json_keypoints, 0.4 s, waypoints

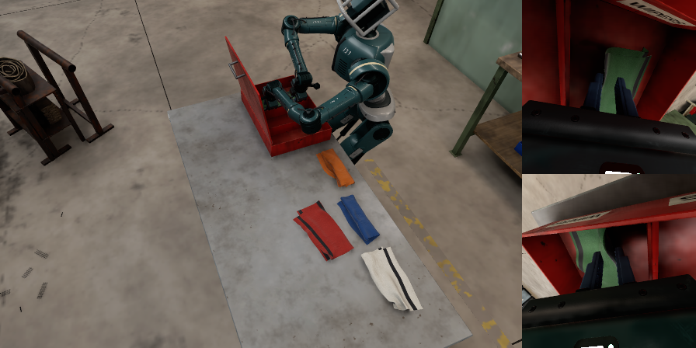R 336 -14 42, 15 -43 -89, -30 84 -46, 20. L 484 40 41, 17 -43 -89, 29 -84 46, 20. Base. Camera 490 1514 1319, 2 -62 -78, -100 1 -3
{"right": {"points": [317.9, 38.0, 149.0, 342.0, -30.7, 51.5, 330.0, 3.2, 33.1]}, "left": {"points": [464.1, 91.6, 147.6, 489.7, 23.0, 50.4, 478.1, 56.7, 31.9]}, "base": [0.0, 0.0, 0.000]}

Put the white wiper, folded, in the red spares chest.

{"right": {"points": [327.5, -46.1, 298.0, 338.0, -66.5, 178.5, 319.2, -30.8, 177.5]}, "left": {"points": [474.8, 31.0, 297.7, 484.7, 10.6, 178.2, 466.4, 46.3, 177.3]}, "base": [-0.1, 0.0, 0.000]}
